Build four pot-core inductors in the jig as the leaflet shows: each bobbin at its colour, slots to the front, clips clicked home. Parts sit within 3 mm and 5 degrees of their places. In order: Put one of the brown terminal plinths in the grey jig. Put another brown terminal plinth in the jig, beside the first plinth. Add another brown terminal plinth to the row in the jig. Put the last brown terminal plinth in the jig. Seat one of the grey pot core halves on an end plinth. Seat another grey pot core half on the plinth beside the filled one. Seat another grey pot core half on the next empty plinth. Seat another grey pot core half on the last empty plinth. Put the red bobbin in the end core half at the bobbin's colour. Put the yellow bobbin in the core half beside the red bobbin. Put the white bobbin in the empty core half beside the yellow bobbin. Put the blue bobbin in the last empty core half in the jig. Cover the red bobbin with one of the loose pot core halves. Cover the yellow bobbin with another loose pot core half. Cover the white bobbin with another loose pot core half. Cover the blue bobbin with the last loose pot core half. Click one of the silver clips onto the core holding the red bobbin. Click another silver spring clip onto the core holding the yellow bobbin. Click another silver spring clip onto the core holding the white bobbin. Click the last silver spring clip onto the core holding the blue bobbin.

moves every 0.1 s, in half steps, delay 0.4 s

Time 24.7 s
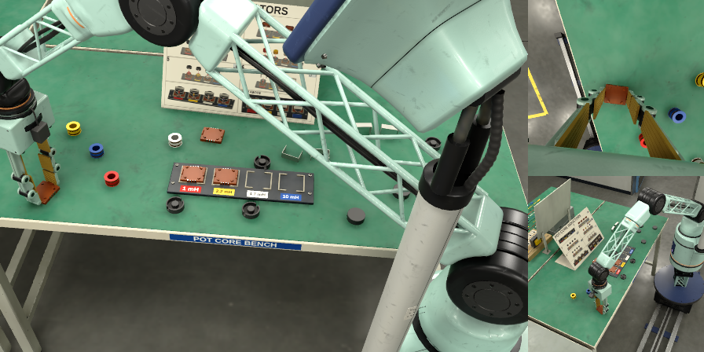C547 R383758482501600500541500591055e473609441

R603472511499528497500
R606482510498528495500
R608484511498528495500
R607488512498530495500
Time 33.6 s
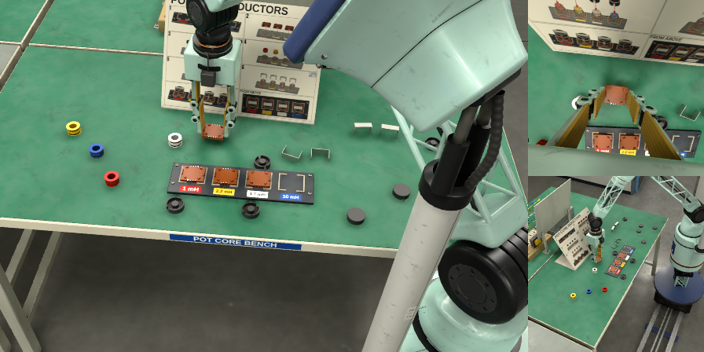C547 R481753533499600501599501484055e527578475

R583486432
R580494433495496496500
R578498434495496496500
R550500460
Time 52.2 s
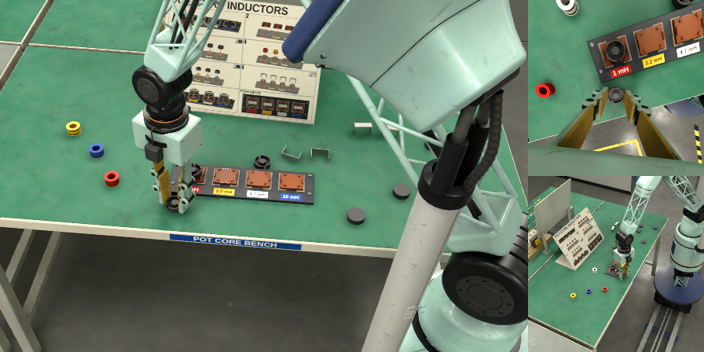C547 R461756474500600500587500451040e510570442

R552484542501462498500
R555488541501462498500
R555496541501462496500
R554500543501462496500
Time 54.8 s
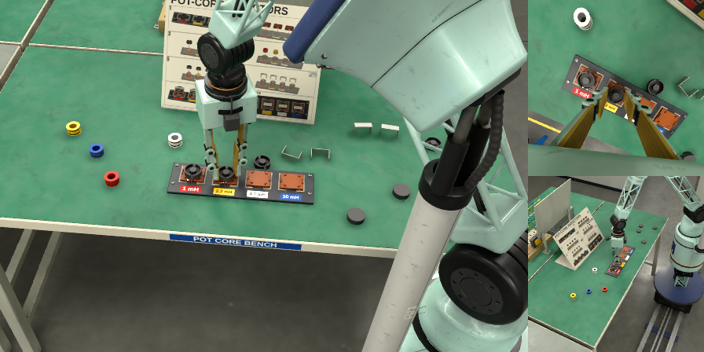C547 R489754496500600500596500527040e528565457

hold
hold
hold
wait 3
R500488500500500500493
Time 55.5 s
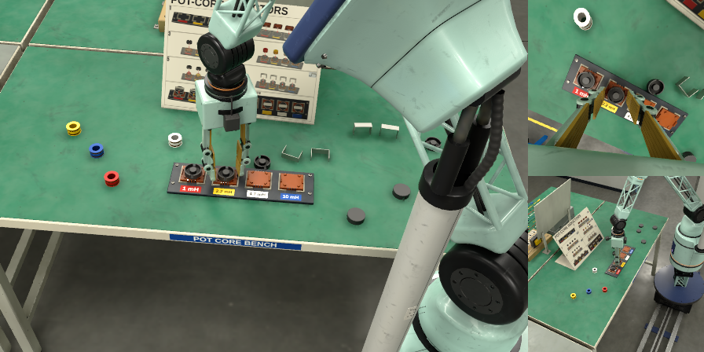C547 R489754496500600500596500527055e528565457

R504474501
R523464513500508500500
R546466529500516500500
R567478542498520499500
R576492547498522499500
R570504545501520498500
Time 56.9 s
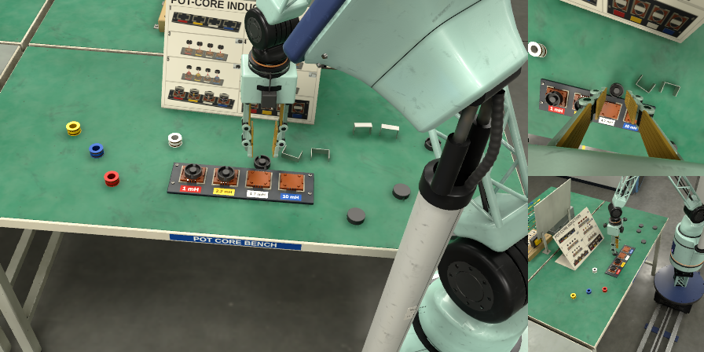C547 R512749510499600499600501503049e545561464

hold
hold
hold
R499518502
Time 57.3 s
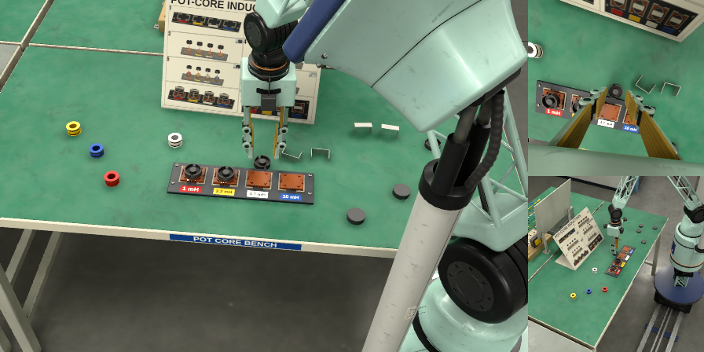C547 R512751510500600500600500503049e544562465

R499536504
R499538504
R500522500
R500510500
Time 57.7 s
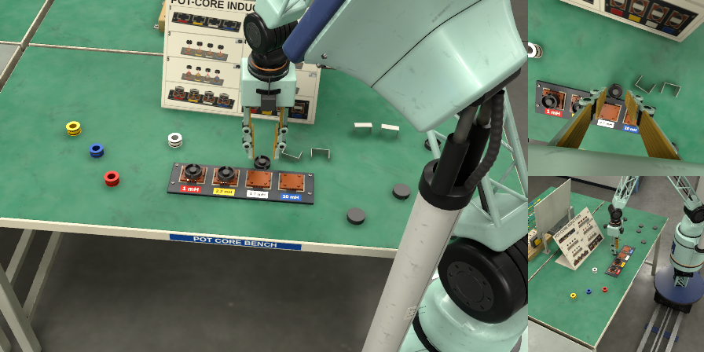C547 R512751510500600500600500503049e544562465

hold
R501500498
R501498498500500500478
hold
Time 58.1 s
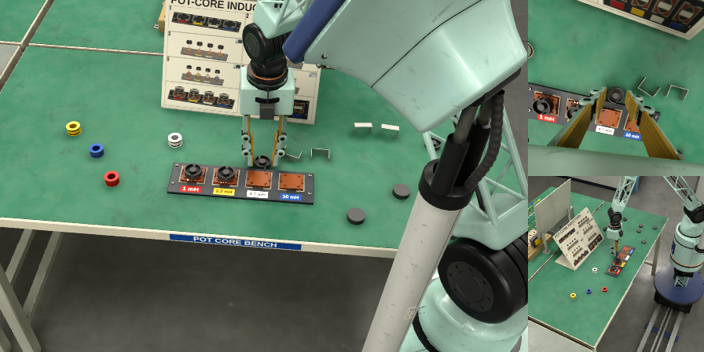C547 R512758510500600500600500503048e540566469

R500500500
hold
hold
hold
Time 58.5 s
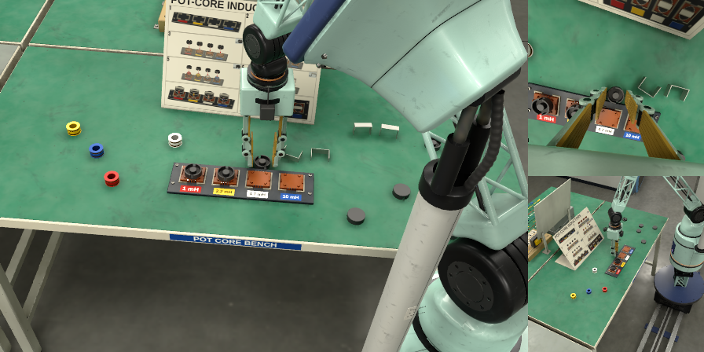C547 R512758510500600500600500503049e540566469

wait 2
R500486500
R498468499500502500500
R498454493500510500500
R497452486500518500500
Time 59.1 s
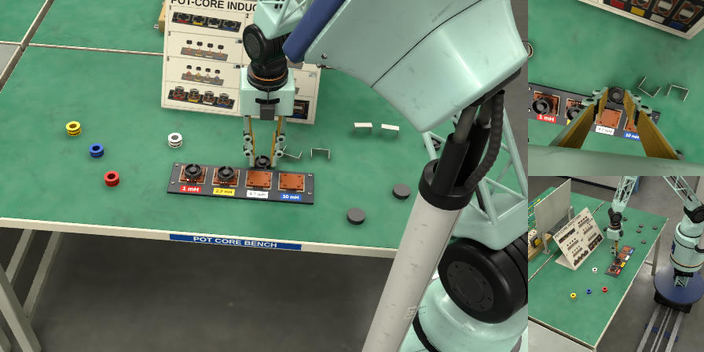C547 R512758510500600500600500503040e540566469

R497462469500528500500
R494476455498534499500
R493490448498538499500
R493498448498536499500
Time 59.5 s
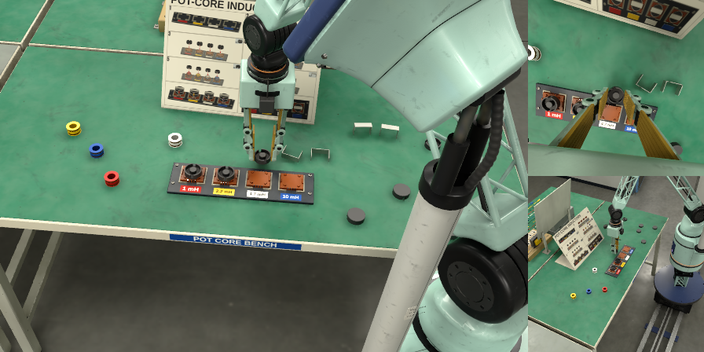C547 R511751509500600500600500498040e543562465

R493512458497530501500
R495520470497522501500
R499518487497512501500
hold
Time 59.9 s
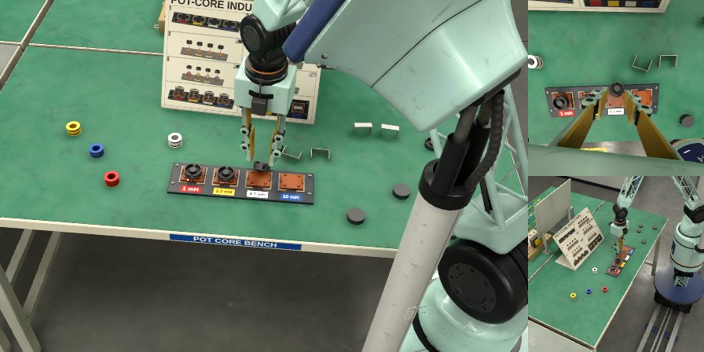C547 R510746499501600501596500472042e544557457

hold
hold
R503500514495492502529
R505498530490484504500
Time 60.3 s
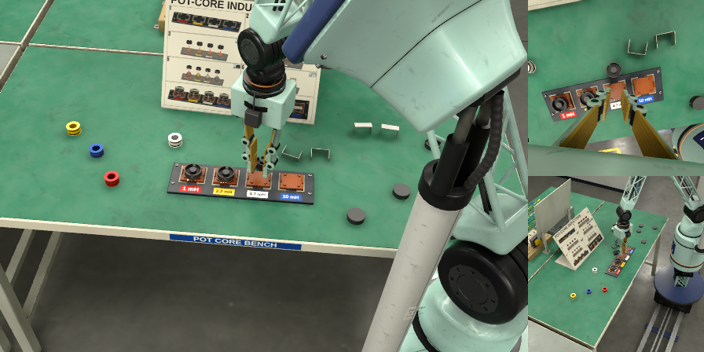C547 R509749494500600501591500459027e541557455

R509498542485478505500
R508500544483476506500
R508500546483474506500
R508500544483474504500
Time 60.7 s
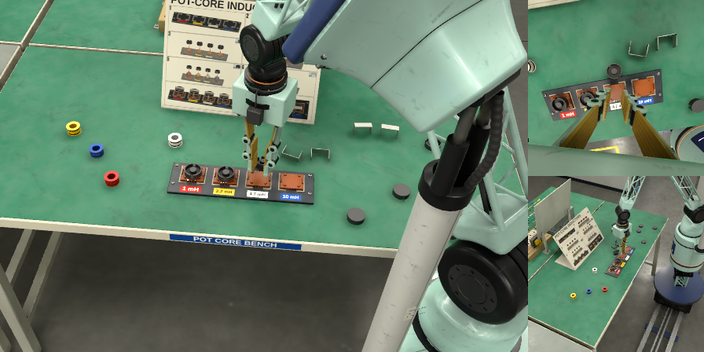C547 R510749496499600498593500463027e542558457

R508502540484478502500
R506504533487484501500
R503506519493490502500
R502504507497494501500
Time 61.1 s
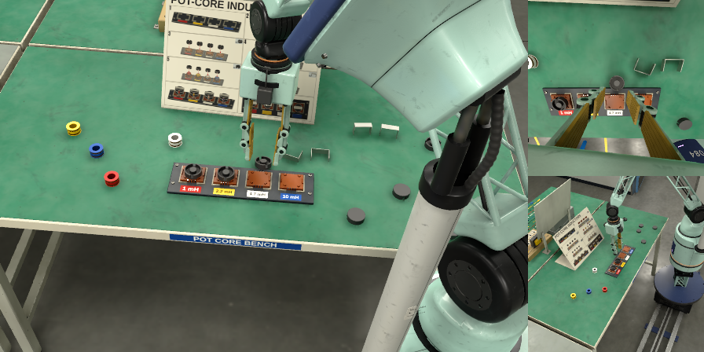C547 R512749505497599485598500481056e546562467

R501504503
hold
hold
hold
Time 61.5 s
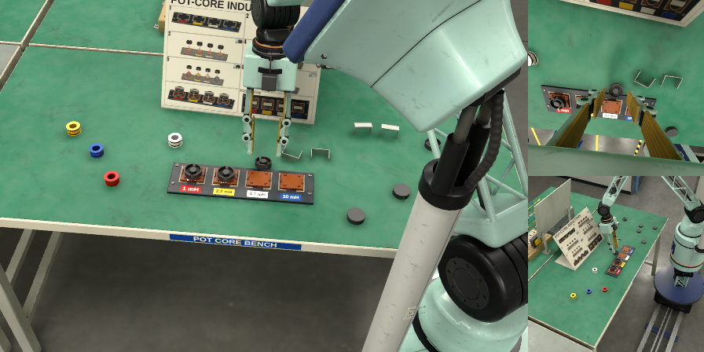C547 R513749511498597476600500492056e547568476

R500520496
R498538493503500499500
R496538494
R498522495
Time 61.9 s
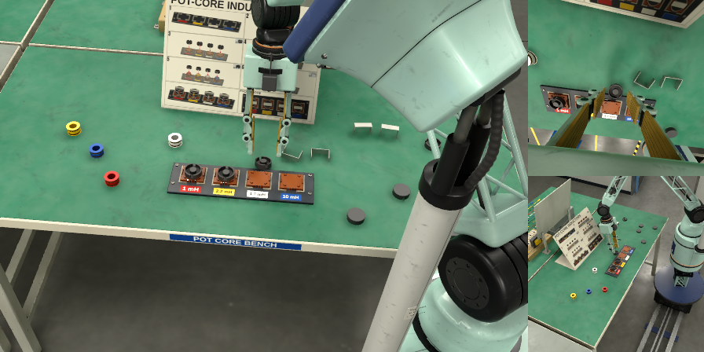C547 R513750512498597476600500492056e547568477

R501512498502500501500
R500504500
hold
R500500500500500500471
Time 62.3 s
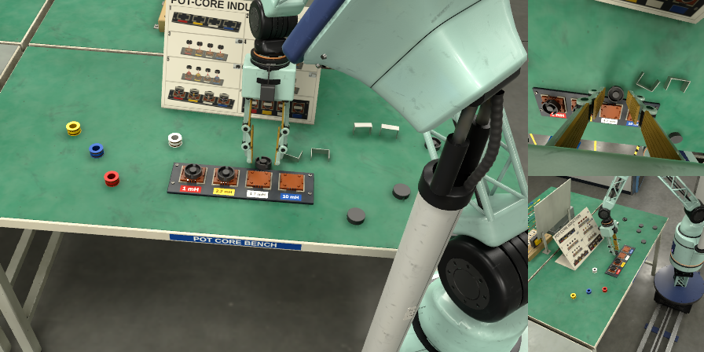C547 R512756510499597477600500492056e544571479

hold
R500500500
hold
hold
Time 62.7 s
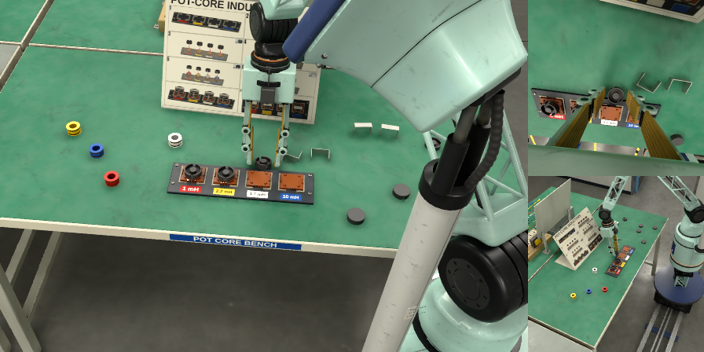C547 R512757510498597477600500492056e544572479

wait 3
R500486500
R500472500
R499458497502506501500
R498456493504512500500
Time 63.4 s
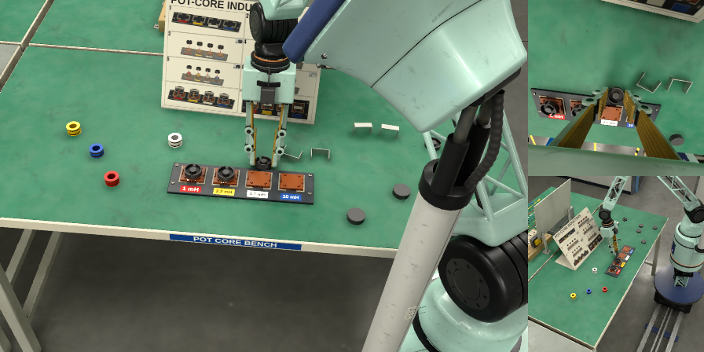C547 R512757510498597477600500492040e544572479

R497462480510520497500
R494478467514528497500
R490488460515532495500
R491492458515532495500
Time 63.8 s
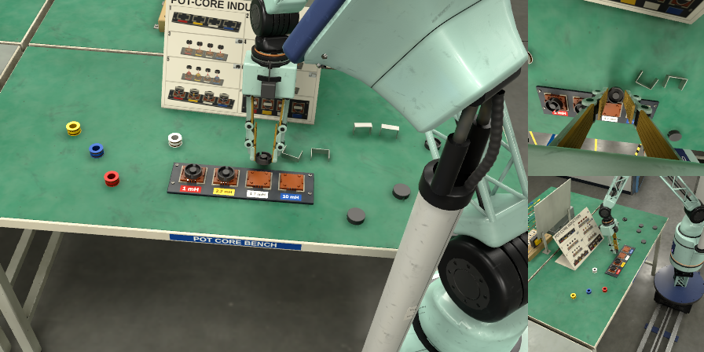C547 R512752510498598478600500491040e546568476

R492498456513532494500
R493504458513530494500
R494512467511526494500
R495518479507520494500
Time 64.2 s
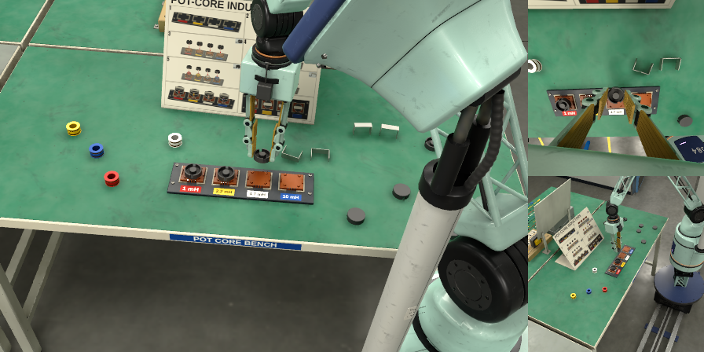C547 R511746504496599488596500471040e547560465

R497516490
R499510497
hold
R500502500
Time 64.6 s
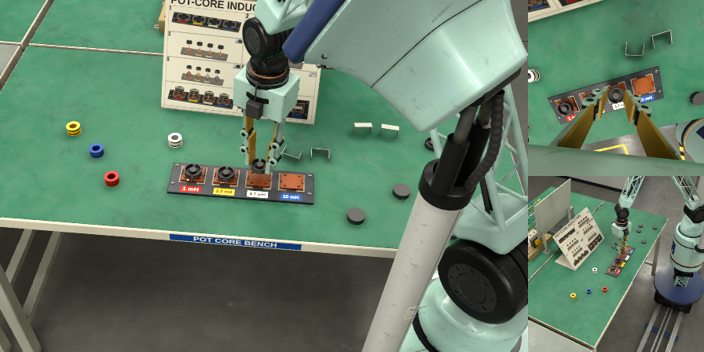C547 R510747495499600499587501451040e543557456

hold
hold
hold
R502508501502502501500
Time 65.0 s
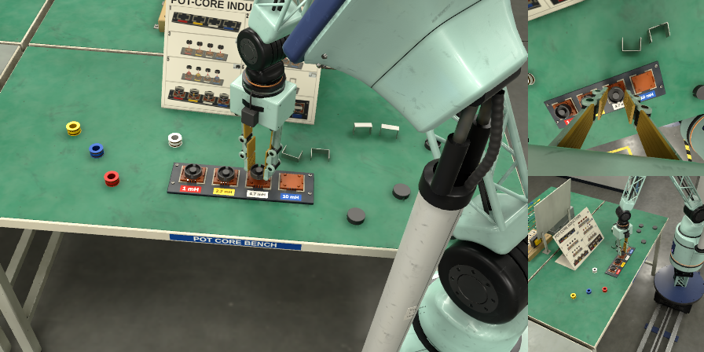C547 R509750494500600500585500447040e541558456

R502516501
R502516501
R500510500
R500506500
R500508500
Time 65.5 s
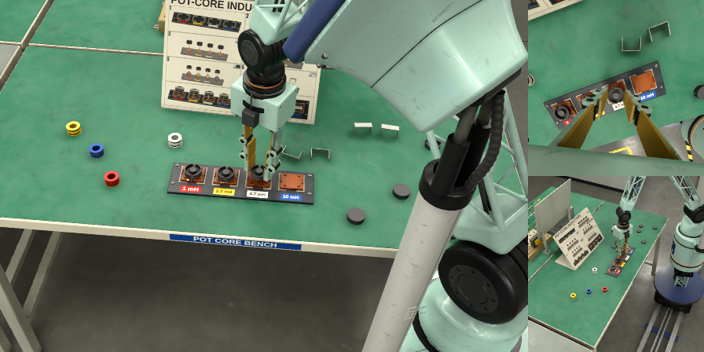C547 R509751494500600501584500446040e541558457

hold
hold
hold
hold
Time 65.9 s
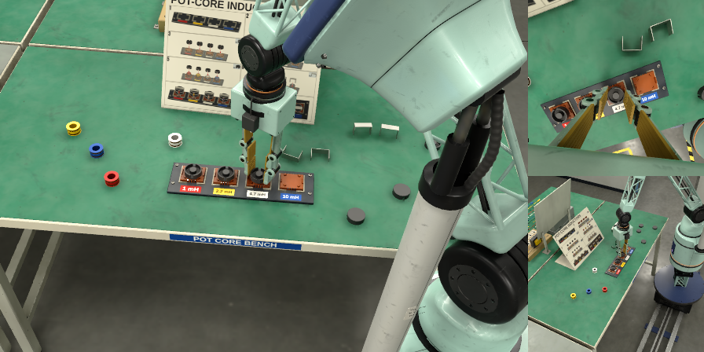C547 R509753494500600501584500446040e539560458

R500500500500500500510
R500500500500500500508
hold
hold
hold
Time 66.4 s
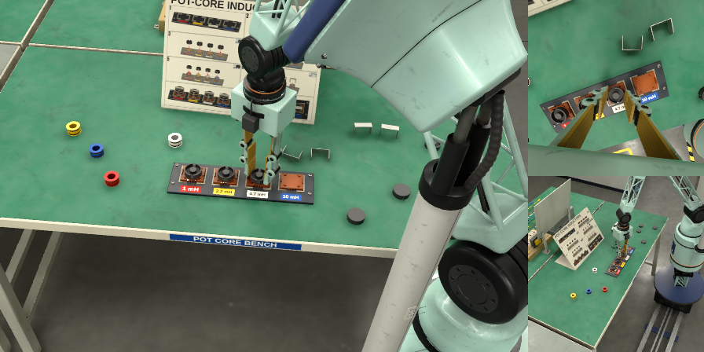C547 R509754494500600501584500446040e539560459

hold
R500486500500500500507
R506472502
R531468508500508500500
R561474520498518499500
R584480527498524499500
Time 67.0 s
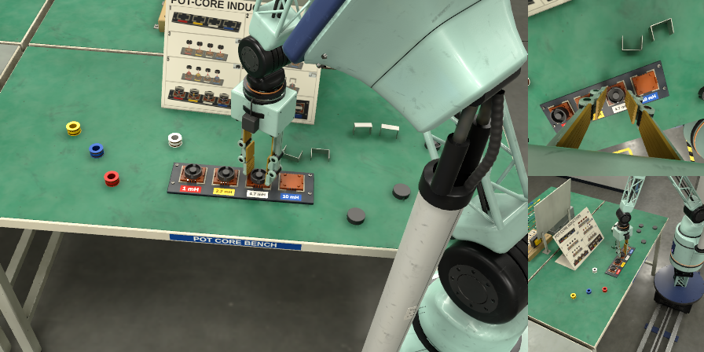C547 R509754494500600501584500446049e539560459

R595484531500528500500
R600492531501528498500
R601494532499528497500
R601494534500528496500
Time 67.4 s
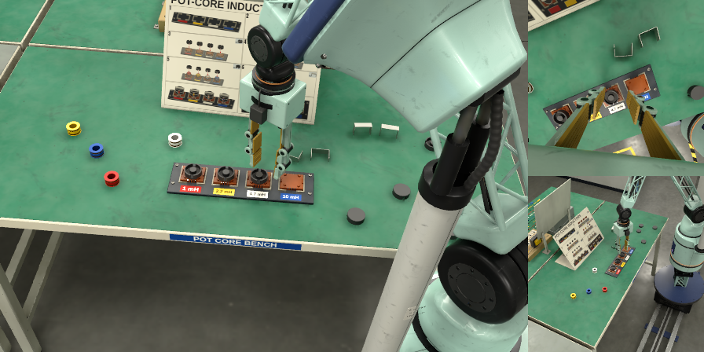C547 R516748496500600501581500441056e546556457

R603496532500528496500
R601498532501528496500
R603500532501528496500
R601500532500528494500
